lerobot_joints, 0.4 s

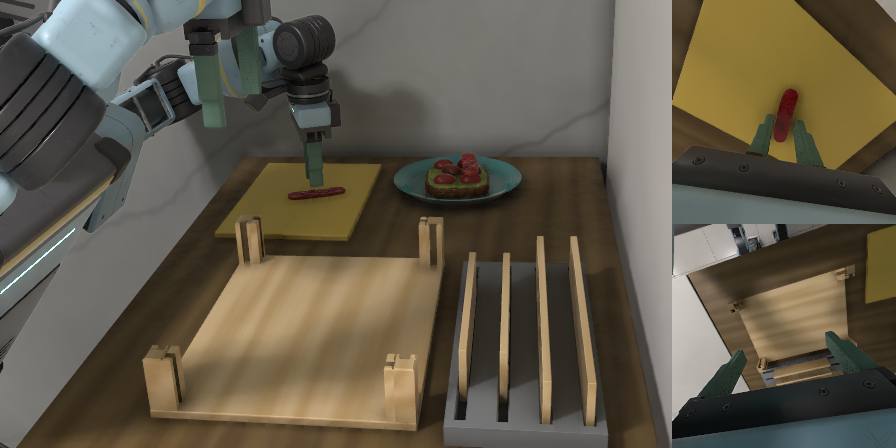R joints 167 -1 -76 65 -57 115 -102, 430 45 293, 0 0 -100, 0 100 0, 110. L joints 13 89 46 117 99 -110 50, 390 479 45, 0 0 -100, -39 92 0, 28. Torso joints 226. Base. Camera 765 -873 557, -23 89 -39, 97 22 -6
{"right_j1.pos": 166.5, "right_j2.pos": -1.2, "right_j3.pos": -76.1, "right_j4.pos": 64.8, "right_j5.pos": -57.2, "right_j6.pos": 115.1, "right_j7.pos": -101.6, "right_grip.pos": 100, "left_j1.pos": 12.8, "left_j2.pos": 88.6, "left_j3.pos": 46.5, "left_j4.pos": 116.7, "left_j5.pos": 98.9, "left_j6.pos": -109.6, "left_j7.pos": 50.3, "left_grip.pos": 26, "t1.pos": 225.7, "forward.pos": 0.0, "left.pos": 0.0, "turn_left.pos": 0.0}

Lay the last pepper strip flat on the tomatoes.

{"right_j1.pos": 166.6, "right_j2.pos": -1.2, "right_j3.pos": -76.1, "right_j4.pos": 64.8, "right_j5.pos": -57.1, "right_j6.pos": 115.1, "right_j7.pos": -101.6, "right_grip.pos": 100, "left_j1.pos": 11.6, "left_j2.pos": 86.8, "left_j3.pos": 44.8, "left_j4.pos": 117.8, "left_j5.pos": 96.3, "left_j6.pos": -107.6, "left_j7.pos": 50.3, "left_grip.pos": 29, "t1.pos": 225.7, "forward.pos": -0.1, "left.pos": 0.0, "turn_left.pos": 0.0}
